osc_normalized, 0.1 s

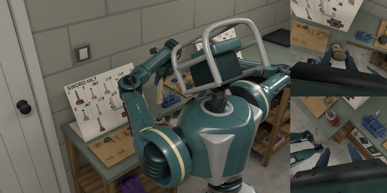R 390 -352 1007, 25 40 -88, 86 -51 0, 55. L 477 -169 1117, 36 2 -93, 4 -100 0, 37. Base. Camera -384 627 1791, 65 -53 -55, -64 -77 -1

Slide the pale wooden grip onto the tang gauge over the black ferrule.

[0.000, 0.000, 0.000, 0.000, 0.000, 0.000, 0.00, -0.001, -0.003, -0.036, 0.000, 0.000, 0.000, 1.00, 0.000, 0.000, 0.000]
